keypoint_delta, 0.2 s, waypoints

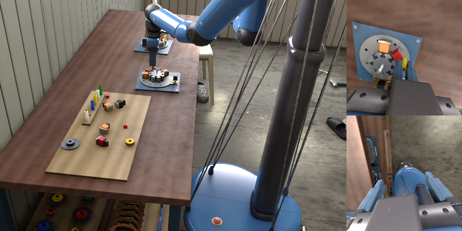R 304 676 1756, 0 100 0, 99 0 12, 94. L -54 713 1498, 0 100 -1, 2 1 100, 11. Base. Camera 783, 3 55 83, 100 -5 0

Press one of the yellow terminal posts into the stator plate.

R500500500 L500510500500500490500500510 B500500500
